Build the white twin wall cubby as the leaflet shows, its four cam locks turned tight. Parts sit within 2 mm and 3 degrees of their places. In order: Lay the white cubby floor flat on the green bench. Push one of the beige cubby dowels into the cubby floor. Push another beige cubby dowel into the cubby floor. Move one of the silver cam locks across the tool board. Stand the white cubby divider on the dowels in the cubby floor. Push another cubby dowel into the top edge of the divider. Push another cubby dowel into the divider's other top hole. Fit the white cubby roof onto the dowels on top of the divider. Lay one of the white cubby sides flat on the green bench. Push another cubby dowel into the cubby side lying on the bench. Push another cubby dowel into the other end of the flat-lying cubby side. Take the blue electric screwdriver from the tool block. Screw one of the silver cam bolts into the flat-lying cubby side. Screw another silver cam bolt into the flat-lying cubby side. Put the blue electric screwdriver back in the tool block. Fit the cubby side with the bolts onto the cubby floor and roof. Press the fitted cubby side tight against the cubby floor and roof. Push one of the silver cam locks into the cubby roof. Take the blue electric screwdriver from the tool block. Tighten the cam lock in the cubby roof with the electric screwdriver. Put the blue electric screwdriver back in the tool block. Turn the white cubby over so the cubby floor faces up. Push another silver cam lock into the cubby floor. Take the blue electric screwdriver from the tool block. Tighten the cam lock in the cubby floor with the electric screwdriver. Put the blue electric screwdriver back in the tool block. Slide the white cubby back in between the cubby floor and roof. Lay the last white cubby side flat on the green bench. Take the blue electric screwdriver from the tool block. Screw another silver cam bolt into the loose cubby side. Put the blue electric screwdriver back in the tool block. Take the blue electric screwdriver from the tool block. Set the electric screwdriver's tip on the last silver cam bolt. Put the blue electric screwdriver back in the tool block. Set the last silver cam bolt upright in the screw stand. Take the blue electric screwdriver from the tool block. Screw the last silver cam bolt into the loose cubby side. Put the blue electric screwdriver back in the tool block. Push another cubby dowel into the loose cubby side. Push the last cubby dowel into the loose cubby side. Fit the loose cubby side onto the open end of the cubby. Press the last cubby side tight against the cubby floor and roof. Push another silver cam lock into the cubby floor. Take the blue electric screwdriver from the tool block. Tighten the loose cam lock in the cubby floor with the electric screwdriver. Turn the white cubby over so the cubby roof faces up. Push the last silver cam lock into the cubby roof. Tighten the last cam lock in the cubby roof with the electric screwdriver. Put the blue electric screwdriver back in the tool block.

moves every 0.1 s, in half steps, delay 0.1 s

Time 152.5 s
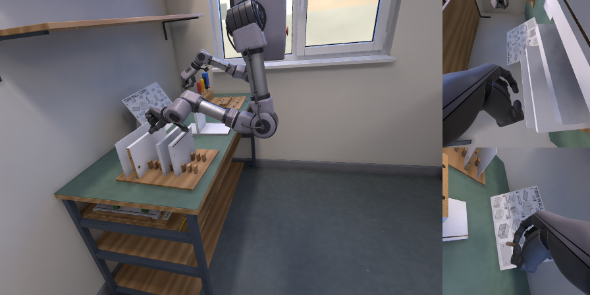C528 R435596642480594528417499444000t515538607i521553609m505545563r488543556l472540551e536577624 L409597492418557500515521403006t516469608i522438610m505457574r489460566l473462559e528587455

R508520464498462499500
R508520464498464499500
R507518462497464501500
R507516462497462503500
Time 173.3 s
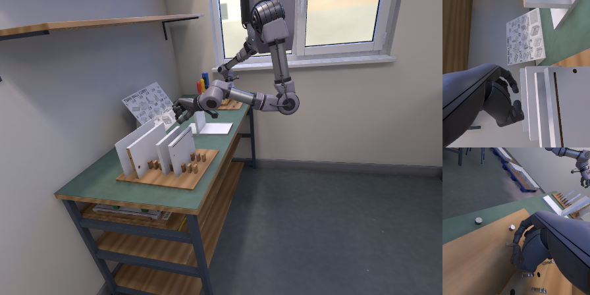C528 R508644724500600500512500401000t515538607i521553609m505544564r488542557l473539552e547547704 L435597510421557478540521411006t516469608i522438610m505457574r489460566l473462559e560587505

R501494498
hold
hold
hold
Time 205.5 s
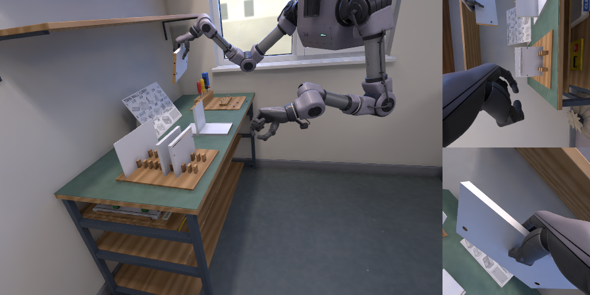C528 R437542613474596507403474503009t515534624i521559626m505558625r488556621l470555609e531559619 L518597448429557459561521424006t516469608i522438610m505457574r489460566l473462559e640587475

R510520502474520485500l497500500
R511522500473520482500l497500500
R511522500473518482500l498499500
R510520502475518483500l498499500
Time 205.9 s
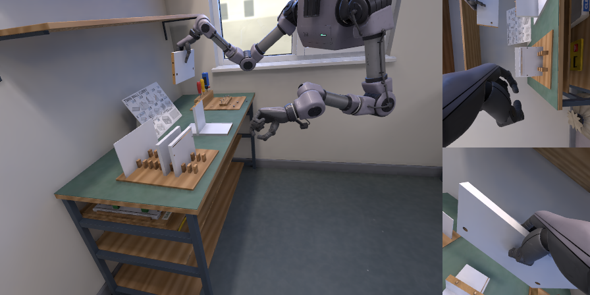C528 R440548613487599489403489520009t515534624i521559626m505558625r488556621l470556609e531557622 L518597448429557459561521424006t516469608i522438610m505457574r489460566l473462559e640587475

R510522502475518483500l498499500
R510522502473518482500l498499500
R512524503473520482500l498499500
R512522503472520484500l498499500
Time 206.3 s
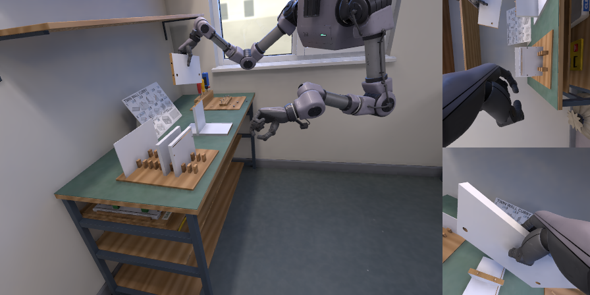C528 R443553612497596471406507534009t515534624i521559626m505558625r488557621l470556609e532556626 L518597448429557459561521424006t516469608i522438610m505457574r489460566l473462559e640587475

R512524503472518484500l498499500
R512524503473518482500l498499500
R512524503473520482500t505538480l498498500
R512524503473520482500l498498500
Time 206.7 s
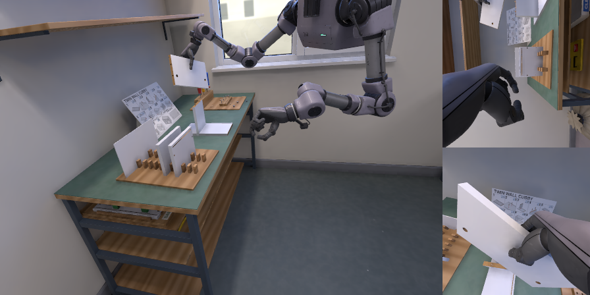C528 R446559612503588452414527544009t515534624i521559626m505558625r488557621l470556609e535555632 L518597448429557459561521424006t516469608i522438610m505457574r489460566l473462559e640587475

R512524503472518484500l498498500
R513524501472518484500l498498499
R513524501473518482500l498498499
R512526503473520482500l497498500
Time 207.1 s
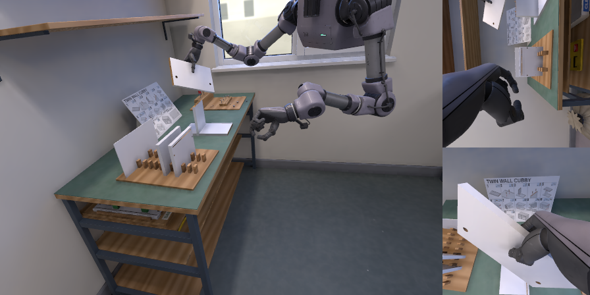C528 R449564611505576435425546547009t515534624i521559626m505558625r488556621l470555609e540554638 L518597448429557459561521424006t516469608i522438610m505457574r489460566l473462559e640587475

R512526503472520484500l497500500
R514526502472518484500l497500500
R514524502473518482500l497499500
R514526502473518482500l497499500
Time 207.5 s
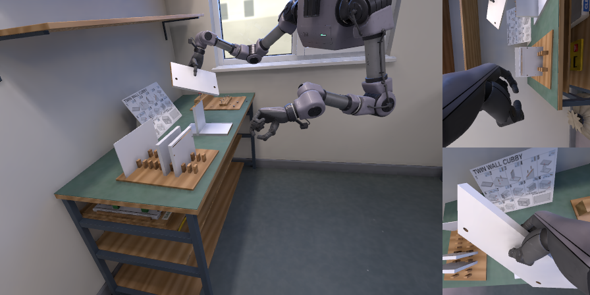C528 R452570611504560420439565546009t515534624i521559626m505558625r488557621l470556609e545553645 L518597448429557459561521424006t516469608i522438610m505457574r489460566l473462559e640587475

R513526501473518482500l497499500
R514526502472518484500l497499500
R513526499472518484500l497499500
R515528500473520482500t506538480l497499500
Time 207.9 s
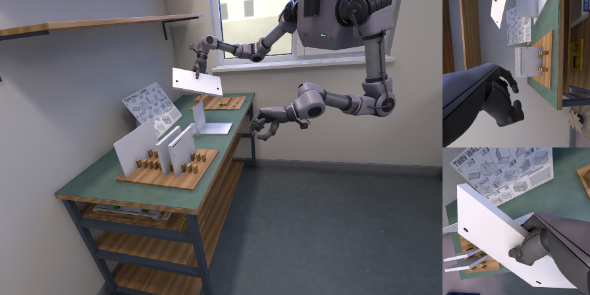C528 R455575610499542409454580538009t515534624i521559626m505558625r488557621l470556609e550551650 L518597448429557459561521424006t516469608i522438610m505457574r489460566l473462559e640587475

R515526500473520482500l497499500
R515526500475518483500l497499500
R515526500474518485500
R516526498472518484500
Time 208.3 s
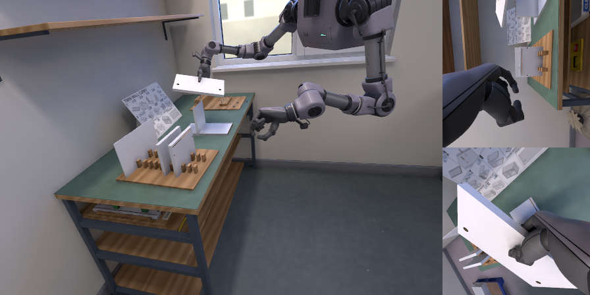C528 R458581610489525404470592527009t515534624i521559626m505558625r488557621l470556609e555550654 L518597448429557459561521424006t516469608i522438610m505457574r489460566l473462559e640587475

R515528500473518482500
R513528499476516486500
R512532496477516486500
R510536498483512489500
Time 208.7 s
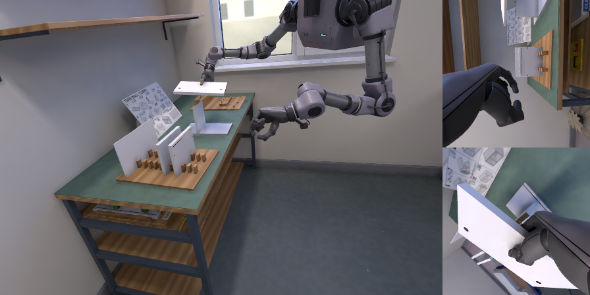C528 R461587609478508403484598511009t515534624i521559626m505558625r488557621l470556609e560551656 L518597448429557459561521424006t516469608i522438610m505457574r489460566l473462559e640587475

R507542499486508492500
R503542499
R500540500
R498528499
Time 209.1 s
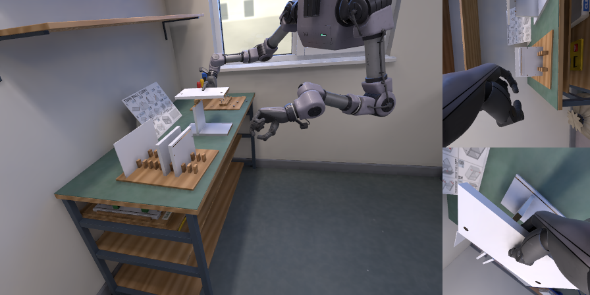C528 R462595609474501404489599504009t515534624i521559626m505558625r488557621l470556609e560556652 L518597448429557459561521424006t516469608i522438610m505457574r489460566l473462559e640587475

R498516499
R500506500
hold
hold
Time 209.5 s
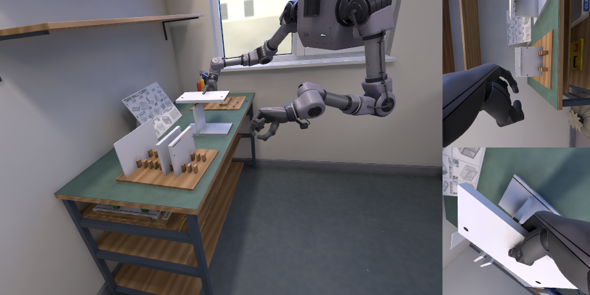C528 R462599609474501404489599504009t515534624i521559626m505558625r488557621l470556609e560557651 L518597448429557459561521424006t516469608i522438610m505457574r489460566l473462559e640587475

R497498501498500499500
hold
hold
hold
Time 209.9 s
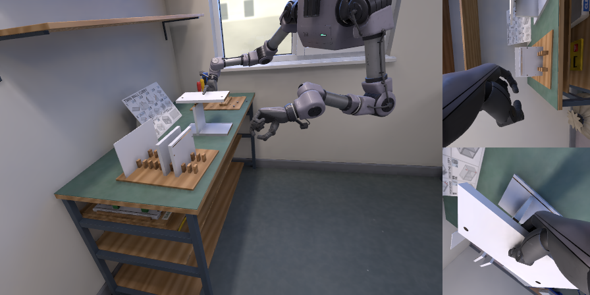C528 R462599609474501404490599504009t515534624i521559626m505558625r488557621l470556609e560557651 L518597448429557459561521424006t516469608i522438610m505457574r489460566l473462559e640587475

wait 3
R499496497
hold
R500498500
hold
R499500502
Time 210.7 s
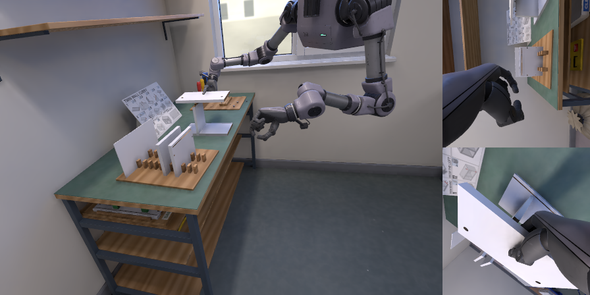C528 R462599609474501404490599504009t515534624i521559626m505558625r488557621l470556609e560557651 L518597448429557459561521424006t516469608i522438610m505457574r489460566l473462559e640587475

R499504502
R500510500498502499500
R500514500
R500514500497502501500
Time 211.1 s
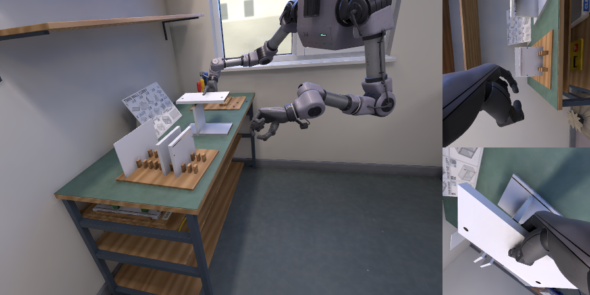C528 R462601609473501404490599504009t515534624i521559626m505558625r488557621l470556609e560558650 L518597448429557459561521424006t516469608i522438610m505457574r489460566l473462559e640587475

R499508502497502501500
R499502502
hold
hold
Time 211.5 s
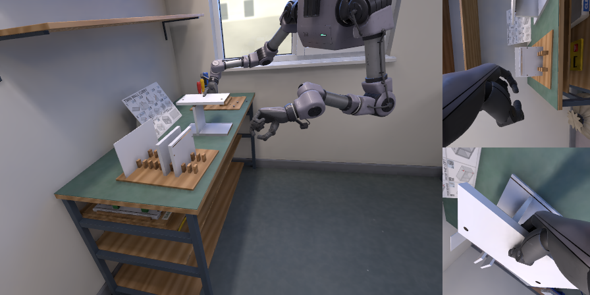C528 R462602609472500404490599503009t515534624i521559626m505558625r488557621l470556609e560559650 L518597448429557459561521424006t516469608i522438610m505457574r489460566l473462559e640587475

hold
R498500499501500498500
R497502501
R497504501
R498508499
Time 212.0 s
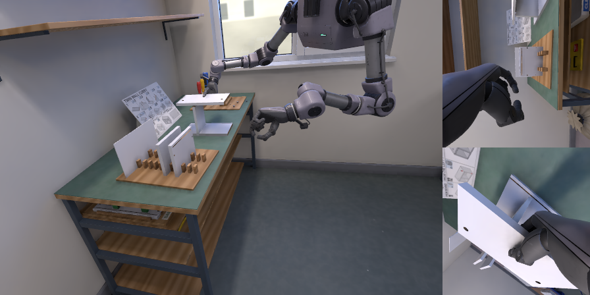C528 R462603609472501404491600504009t515534624i521559626m505558625r488557621l470556609e560559649 L518597448429557459561521424006t516469608i522438610m505457574r489460566l473462559e640587475

R498510499
R500508500
R500506500
hold
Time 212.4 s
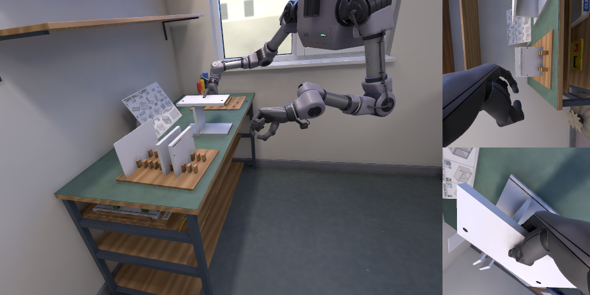C528 R462605609472500404490599503009t515533624i521558626m505558625r488556621l470556609e559560648 L518597448429557459561521424006t516469608i522438610m505457574r489460566l473462559e640587475

hold
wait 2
R502510501
R504516502
R504520502
